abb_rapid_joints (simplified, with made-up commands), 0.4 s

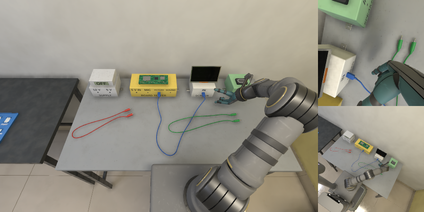R joints 46 41 15 92 32 54 62, 514 -141 102, 47 83 -31, -11 -30 -95, 58, tips 12 -9 104, 13 86 105, 5 37 63. Torso joints 525. Base. Head 0 54. Camera 13 158 708, 59 0 -81, 0 -100 0
MoveAbsJ [46.5,41.5,14.8,91.6,31.8,54.1,62.1], v10, fine, tool0;
g_MoveTo 58.4;
Set_thumb [12.3,-9.5,103.5];
Set_index [12.7,86.3,104.8];
Set_middle [4.9,36.7,62.7];
Set_torso [525.1];
Set_base [0.0,0.0,0.0];
Set_head [0.0,54.1];

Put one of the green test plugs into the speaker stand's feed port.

MoveAbsJ [51.1,37.0,20.2,102.4,42.1,37.0,53.0], v150, fine, tool0;
g_MoveTo 31.6;
Set_thumb [12.1,9.8,90.9];
Set_index [12.7,67.0,91.2];
Set_middle [4.8,37.0,62.6];
